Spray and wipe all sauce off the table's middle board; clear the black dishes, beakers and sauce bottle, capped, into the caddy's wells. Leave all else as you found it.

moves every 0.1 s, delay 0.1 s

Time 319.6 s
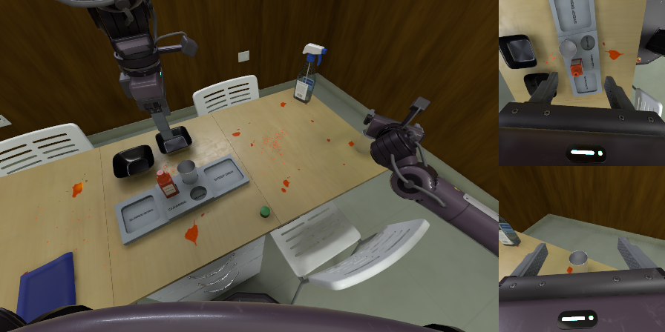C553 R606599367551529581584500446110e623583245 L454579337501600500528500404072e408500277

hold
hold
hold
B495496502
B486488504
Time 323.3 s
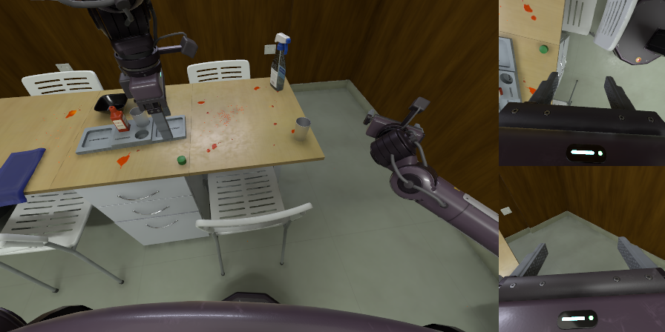C553 R606599366551529581584500446110e620583243 L454579337501600500528500404072e406501278

B508437524
B507439523
B507441522
B507444521
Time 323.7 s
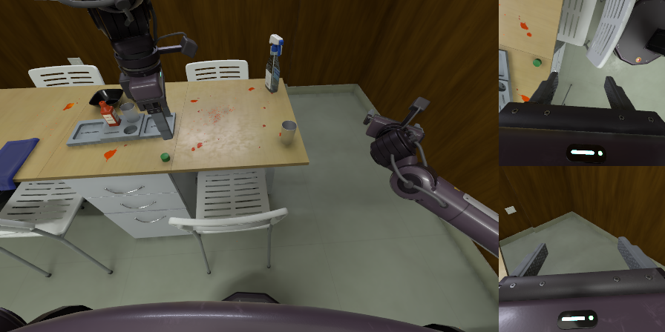C553 R606599366551529581584500446110e620583243 L454579337501600500528500404072e406501278

B507448519
B506452518
B505455517
B504460515
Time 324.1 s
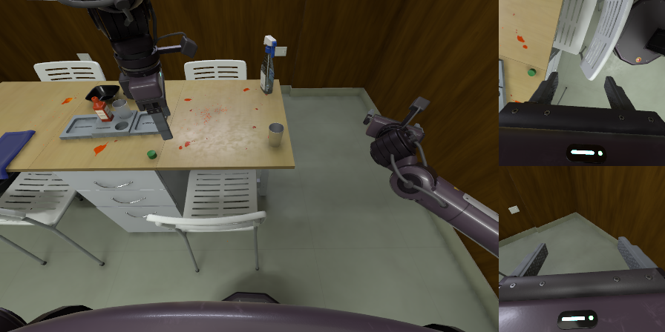C553 R606599366551529581584500446110e620583244 L454579337500600500528500404072e406501277

B504465513
B504470511
B503475510
B502481508
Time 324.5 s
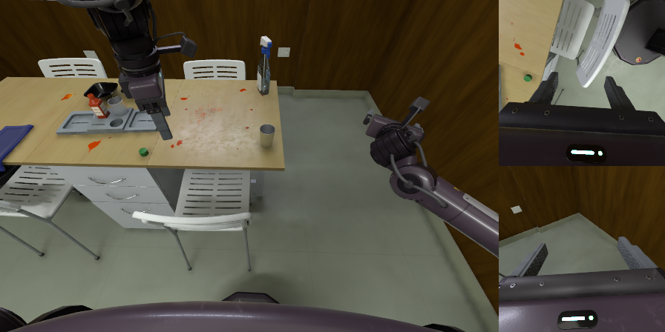C553 R606599366551529581584500446110e621583244 L454579337500600500528500404072e407501277

B501487505
B500493502
B501497501
B504496501
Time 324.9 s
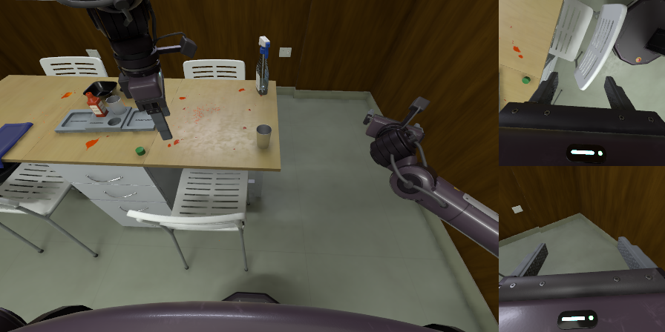C553 R606599366551529581584500446110e622583245 L454579337500600500528500404072e408501277

B509490502
B515484504
B520478506
B525472507
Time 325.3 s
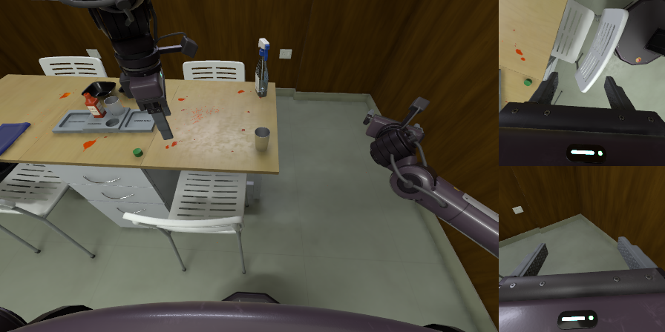C552 R606598367551529581584500446110e623583244 L454579338501600500528500404072e408501277

B529467508
B533464509
B536460510
B539456510
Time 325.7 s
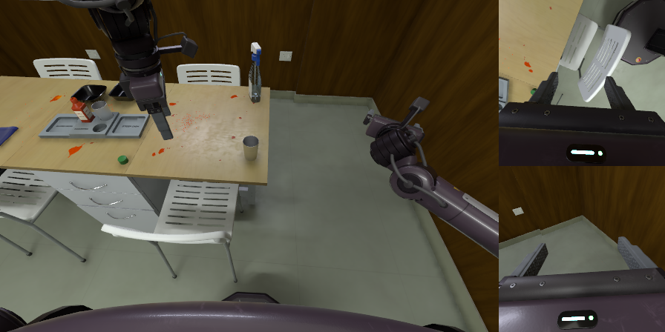C552 R606599367551529581584500446110e621583243 L454579338501600500528500404072e407501276

B542453511
B544452512
B546450513
B547448513
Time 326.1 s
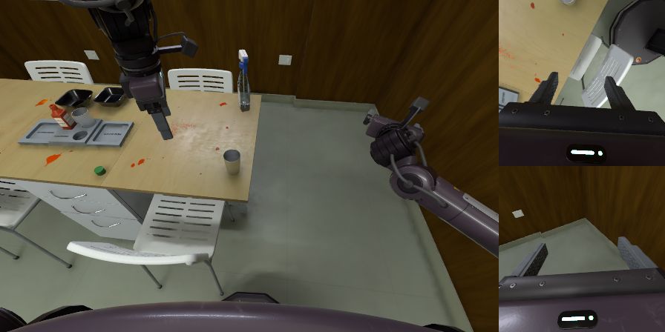C553 R606599367551529581584500446110e620583242 L454579338501600500528500404072e406501275

B547447513
B547448513
B547449512
B546450512
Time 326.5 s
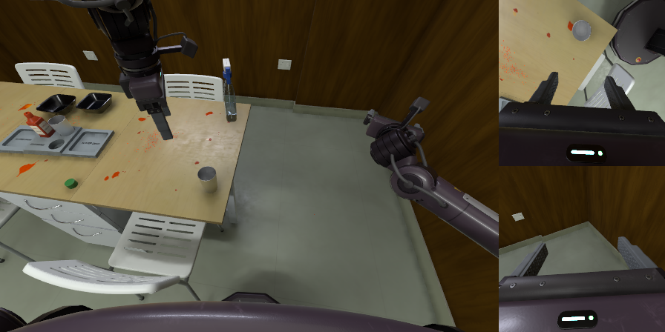C553 R606599366551529581584500446110e620583242 L454579337500600500528500404072e405501275

B543452512
B541454512
B538457510
B535461509
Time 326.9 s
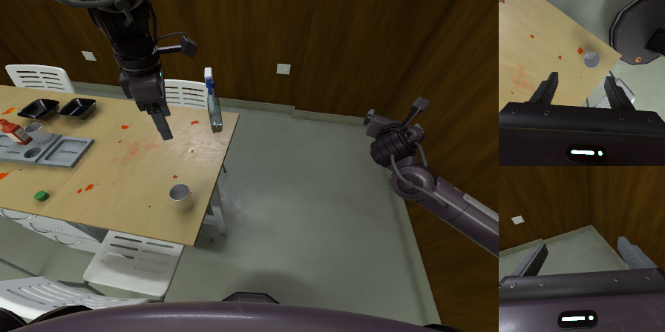C553 R606599366551529581584500446110e620583242 L454579337501600500528500404072e406501275

B531466508
B527470508
B522475507
B518480505
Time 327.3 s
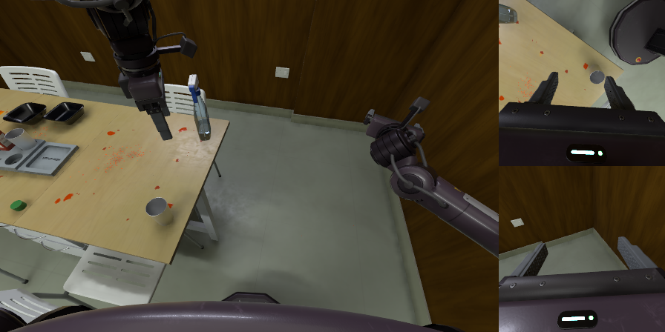C553 R606599366551529581584500446110e621583243 L454579337500600500528500404072e406501275

B513486503
B508492502
hold
hold
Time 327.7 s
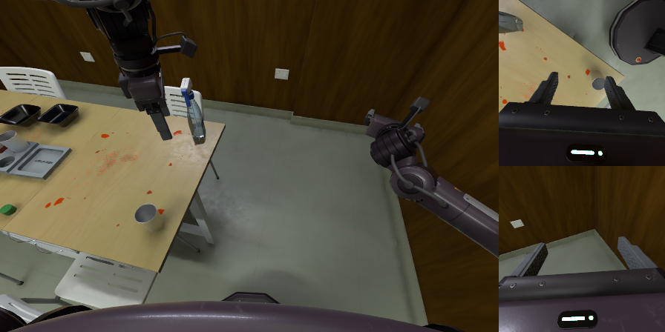C553 R606599366551529581584500446110e622583244 L454579337500600500528500404072e407501276

hold
hold
hold
hold
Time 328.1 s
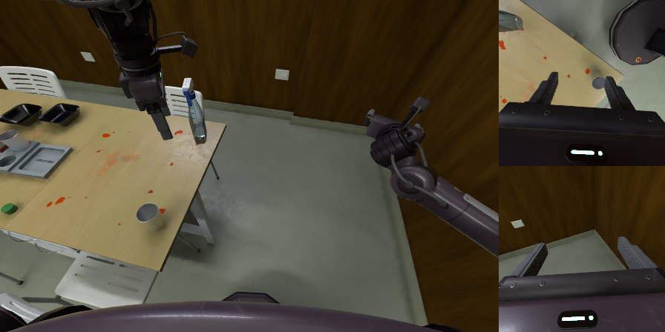C553 R606599366551529581584500446110e623583245 L454579337501600500528500404072e409501277

hold
hold
hold
B503500501
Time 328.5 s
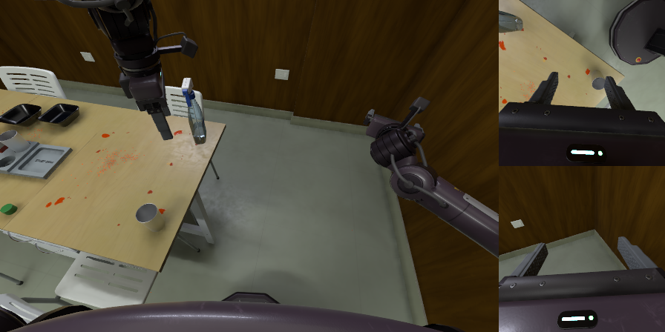C553 R606599366551529581584500446110e623583245 L454579337501600500528500404072e409501277

B510498502
B520496505
B529495507
B537494509
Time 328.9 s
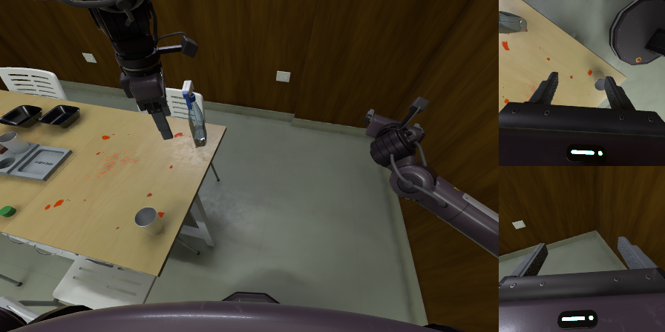C552 R606598367551529581584500446110e623583244 L454579338501600500528500404072e409501277

B542493510
B546492511
B546492511
B545492511
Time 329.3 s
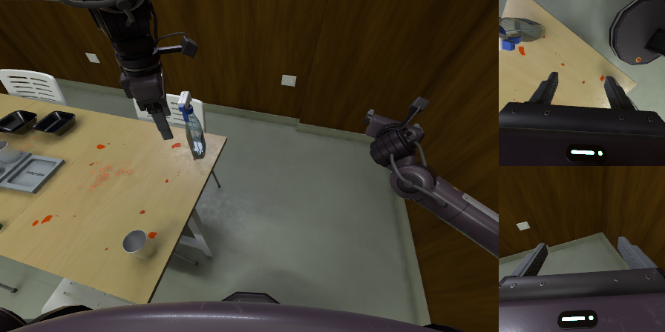C553 R606599367551529581584500446110e622583242 L454579338501600500528500404072e408501275

B542493511
B537494510
B530495508
B521496505
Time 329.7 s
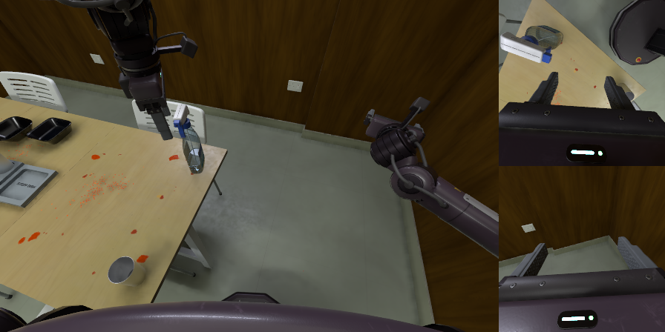C553 R606599366551530581584500446110e622583242 L454579337501600500528500404072e408500274

B512498503
hold
hold
hold
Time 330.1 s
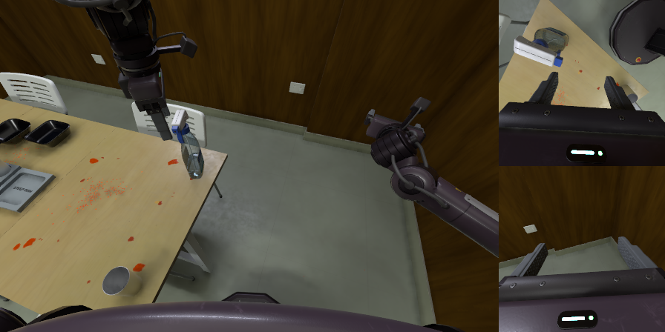C553 R606599366551529581584500446110e623583244 L454579337501600500528500404072e408500276

hold
hold
hold
hold
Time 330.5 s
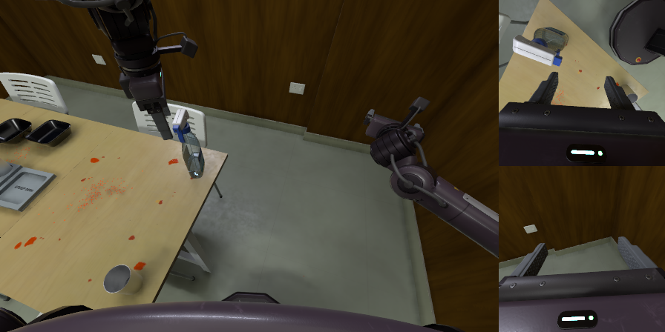C553 R606599366551529581584500446110e623583245 L454579337501600500528500404072e409501277

hold
hold
hold
L496506504501501497500
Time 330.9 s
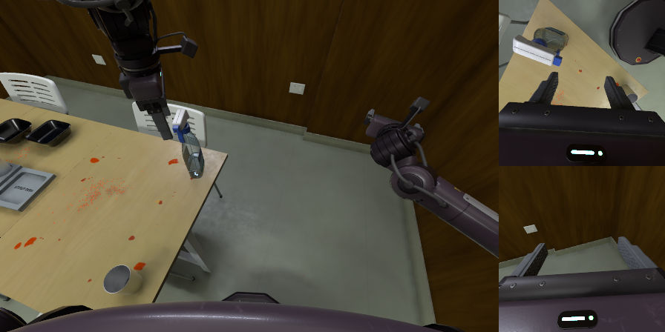C553 R606599366551529581584500446110e623583245 L454579337501600500528500404072e408501277

L492512509502501494500
L491514510503502489500
L492512510504503485503
L492511509505503483500
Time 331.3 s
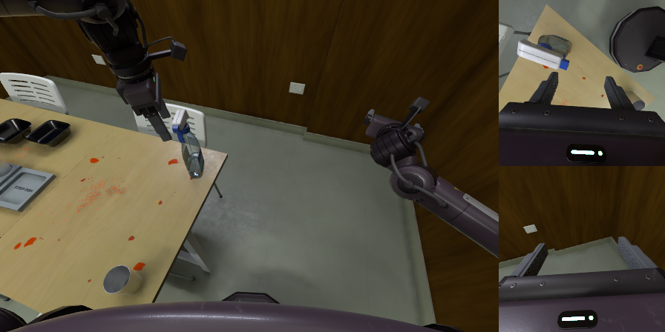C553 R606599366551529581584500446110e623583244 L452584341513599503526499403072e402505276

L492510509505503483509e468533493
L493511508504503483500e471536494
L493511509504503483515e475536494
L493510509504503482500e479534493
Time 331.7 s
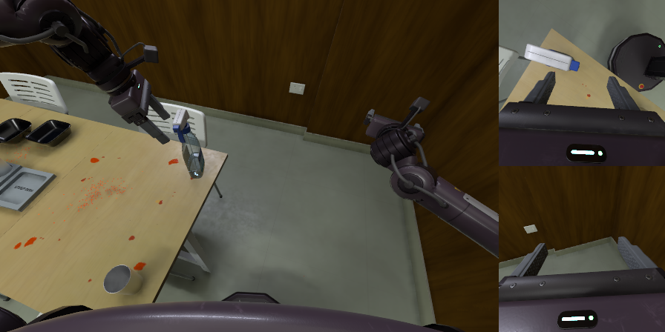C553 R606599366551529581584500446110e623583245 L449589346538592508521499402086e388519273

L493509509504503482506e483531493
L492508508504503483500e488526494
L492508508503503483505
L493509509503503482500
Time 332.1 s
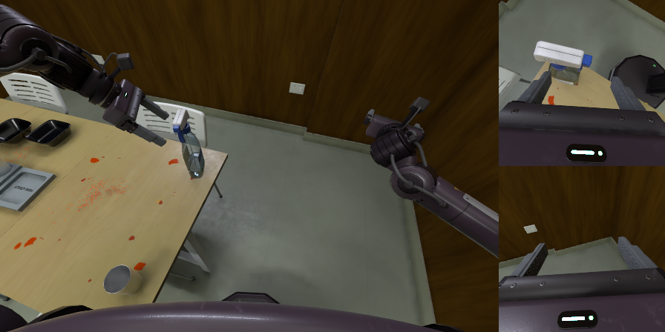C553 R606599366551529581584500446110e623583245 L445593350561579510516500401097e380532269

L493509509503503482506
L492508508503503482500
L492507508502502482506
L493508508502502483500
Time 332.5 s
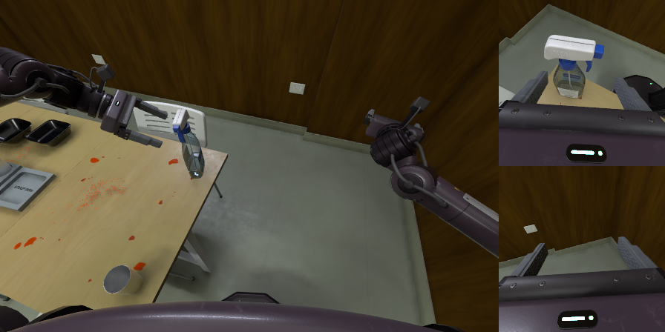C553 R606599366551529581584500446110e623583245 L442597354581559509511500401109e378540268

L493508508502503483500
L493508508502503482500
L494508509502503482500
L496509509501503482500
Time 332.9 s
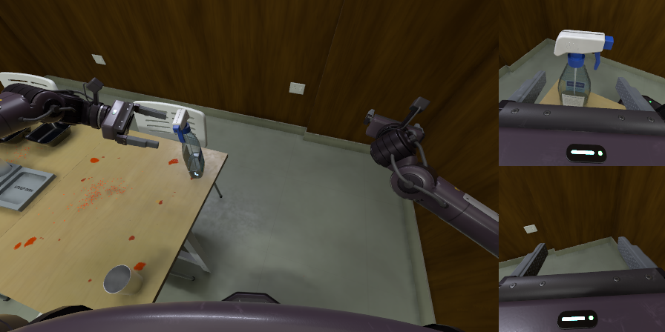C553 R606599366551529581584500446110e623583245 L439601358593535506507500400110e379548271

L498509509501503482500
L503509507501502483500
L509507506501502485500
L515504503500502488500
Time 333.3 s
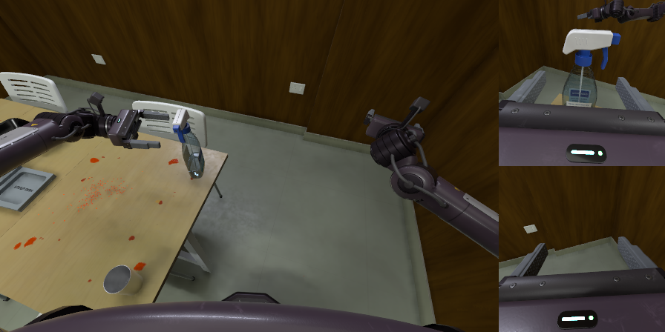C553 R606599366551529581584500446110e623583244 L439605362599510502502500400110e384562277

L517501501500501492500
L512499500
hold
hold
